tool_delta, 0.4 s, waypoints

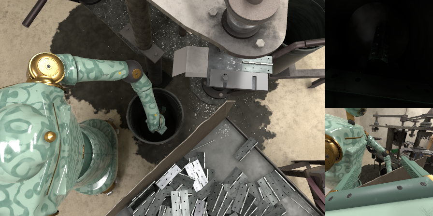R -148 706 -231, -13 6 99, 95 -29 14, 110. L -49 1321 186, -2 100 3, 78 3 -63, 46. Camera 1743, -1 98 22, 100 1 0

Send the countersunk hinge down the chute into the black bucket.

R500500500 L486501526500502500496
